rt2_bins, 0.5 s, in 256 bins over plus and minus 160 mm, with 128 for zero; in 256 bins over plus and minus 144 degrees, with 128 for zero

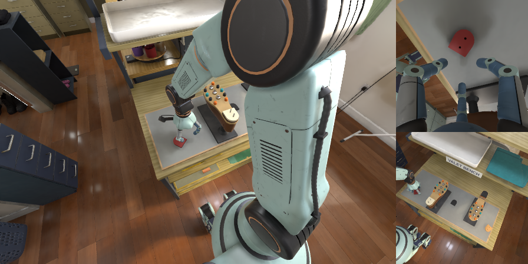R 386 83 91, 0 -1 -100, 64 -77 1, 63, tips 0 -40 147, 34 20 147, -34 20 146. Base. Camera 37 181 661, 49 -22 -84, -41 -91 0

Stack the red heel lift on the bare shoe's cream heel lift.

0 138 155 91 128 128 102 141 128 128 128 128 128 128 128 128 128 128 128 128
